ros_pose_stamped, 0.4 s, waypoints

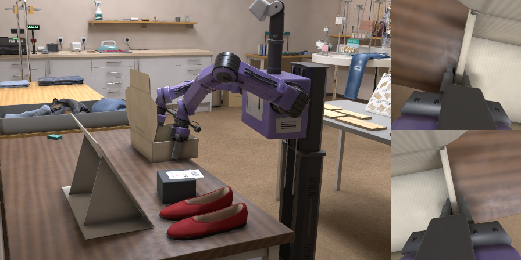R 536 -286 834, 33 -5 -94, 20 -97 12, 18. L 474 3 823, 27 15 -95, 22 -97 -8, 17. Base. Camera 809 1802 1379, -22 -95 -24, -97 23 2
right_pose: {position: {x: 0.5360, y: -0.2865, z: 0.8341}, orientation: {x: 0.979, y: 0.107, z: 0.165, w: 0.045}}
right_gripper: {position: 0.0184}
left_pose: {position: {x: 0.4738, y: 0.0032, z: 0.8226}, orientation: {x: -0.982, y: -0.105, z: -0.146, w: 0.058}}
left_gripper: {position: 0.0168}
base: {forward: 0.0000, left: 0.0000, turn_left: 0.000}

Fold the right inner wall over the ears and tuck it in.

right_pose: {position: {x: 0.5358, y: -0.2857, z: 0.8162}, orientation: {x: 0.979, y: 0.106, z: 0.162, w: 0.066}}
right_gripper: {position: 0.0124}
left_pose: {position: {x: 0.4739, y: 0.0031, z: 0.8195}, orientation: {x: -0.982, y: -0.101, z: -0.145, w: 0.070}}
left_gripper: {position: 0.0122}
base: {forward: -0.0001, left: 0.0000, turn_left: 0.001}
